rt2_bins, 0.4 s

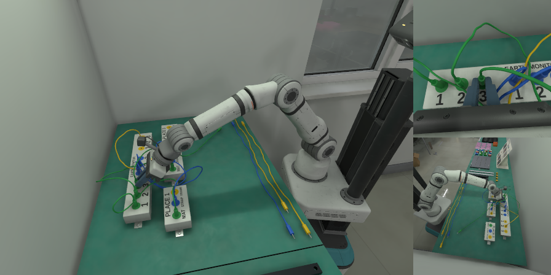R 761 325 862, 66 19 -73, 28 -96 0, 12. Base. Camera 471 822 1424, 9 -81 -59, -99 -10 -1

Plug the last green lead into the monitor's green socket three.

0 128 128 139 128 128 128 255 128 128 128
